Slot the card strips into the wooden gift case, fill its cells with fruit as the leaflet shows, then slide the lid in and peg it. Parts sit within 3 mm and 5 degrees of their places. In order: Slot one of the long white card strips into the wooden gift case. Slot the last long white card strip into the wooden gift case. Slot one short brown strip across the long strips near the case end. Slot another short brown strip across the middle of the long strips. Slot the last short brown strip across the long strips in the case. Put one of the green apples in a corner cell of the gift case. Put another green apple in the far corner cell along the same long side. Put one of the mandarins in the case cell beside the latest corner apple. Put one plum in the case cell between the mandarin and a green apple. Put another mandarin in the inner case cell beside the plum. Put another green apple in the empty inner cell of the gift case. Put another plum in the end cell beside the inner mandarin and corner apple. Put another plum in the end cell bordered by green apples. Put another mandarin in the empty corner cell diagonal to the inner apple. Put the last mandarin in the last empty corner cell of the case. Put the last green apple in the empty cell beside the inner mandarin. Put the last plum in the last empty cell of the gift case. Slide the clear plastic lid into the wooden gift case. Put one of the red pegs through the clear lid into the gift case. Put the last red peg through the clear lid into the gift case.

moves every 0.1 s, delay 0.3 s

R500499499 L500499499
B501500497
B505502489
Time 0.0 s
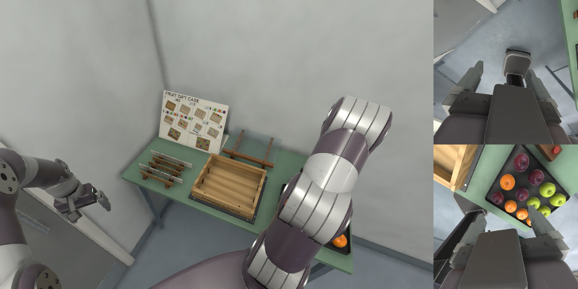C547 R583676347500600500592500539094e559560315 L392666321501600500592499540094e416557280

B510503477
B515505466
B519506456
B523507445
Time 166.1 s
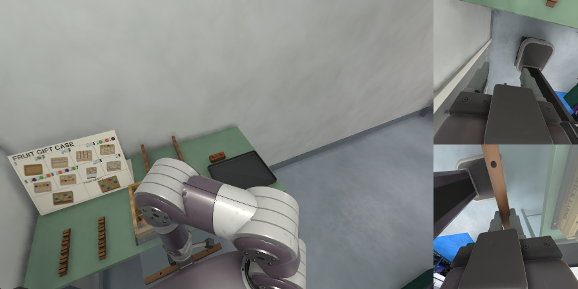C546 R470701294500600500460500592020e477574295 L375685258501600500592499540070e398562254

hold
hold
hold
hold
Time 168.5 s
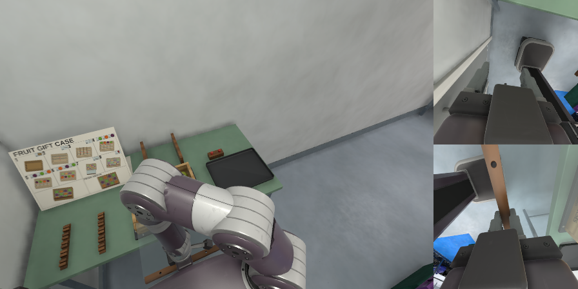C547 R469706295500600500461500592020e471578294 L375685257501600500592499540070e400562250

hold
hold
hold
hold
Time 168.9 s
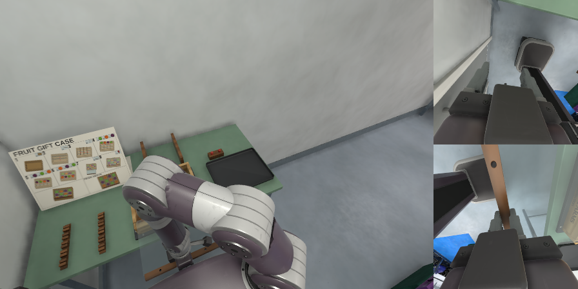C547 R468706296500600500461500592020e471578295 L376685257501600500592499540070e400562250

hold
R502499499
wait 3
R497499510
R492499520
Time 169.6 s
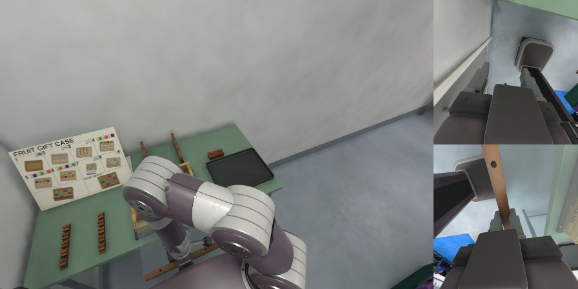C547 R468706296500600500461500592020e471579295 L376685257501600500592499540070e400562250

R488499530
R485499535e509503520 Le499500500
R484499538e508505522
R485499538e505505521 Le498500500
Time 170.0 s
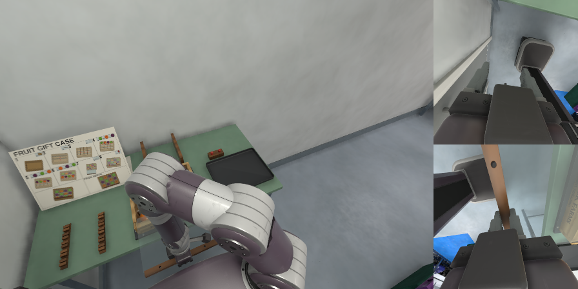C547 R467706300501600500461500592020e472579299 L376685257501600500592499540070e400562250

R485498540
R484498541
R483498541
R484498539
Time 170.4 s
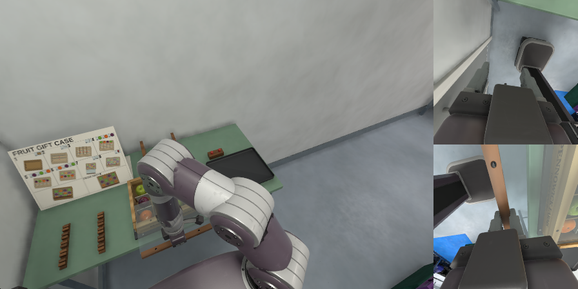C547 R460705315500600500461501592020e474579307 L375684257501600500592499540070e400561250

R486498534
R490498527
R493498519
R496498512
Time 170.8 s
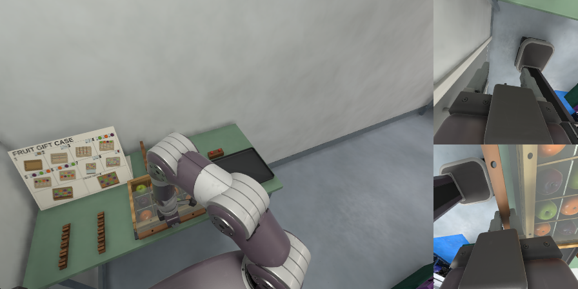C547 R453705332501600499461501592020e476583315 L376684257501600500592499540070e400561250

R498498507
R499498504
R499498503
R499498503
